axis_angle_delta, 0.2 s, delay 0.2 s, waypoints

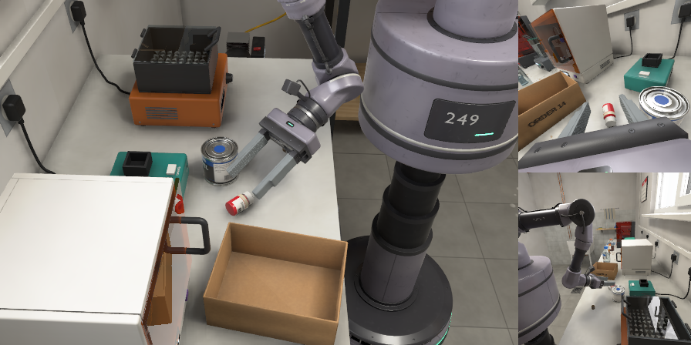R 247 -406 67, 62 -66 -42, -72 -69 0, 64. Camera 914 -352 725, -72 -3 -69, -5 100 0

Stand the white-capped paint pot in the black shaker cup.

position: -0.1 -0.1 -3.2
